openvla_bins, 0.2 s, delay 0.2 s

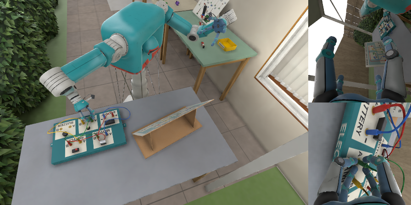R -395 100 948, 48 83 28, -16 39 -91, 20, tips 0 -15 121, 19 0 122, 0 19 122, -15 0 121. L 327 -402 871, -68 62 -40, -66 -27 70, 126, tips 0 73 123, 73 0 123, 0 -73 123, -73 0 123. Base. Camera 880, 3 -60 -80

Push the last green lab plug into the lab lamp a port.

126 126 126 128 128 128 73 128 124 129 128 128 128 128 128 128 125 128 129 128 128 128 128 128 128 255 128 128 128 128 128 128 128 128 128 128 128 128 128 128 128
